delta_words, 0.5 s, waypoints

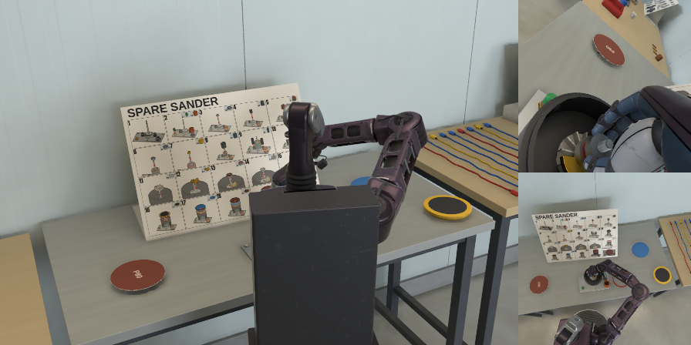R 48 799 1544, 1 100 0, -97 1 -23, 19, tips 13 25 104, 20 55 105, 5 57 105, -9 34 53, -18 33 48. Base. Camera 952, -1 42 91, 100 4 0

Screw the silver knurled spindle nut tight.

R left 1 up 1 near 1 cw 39 close 15t501512497i498493498m501492498r500500497l500500497 B500500500
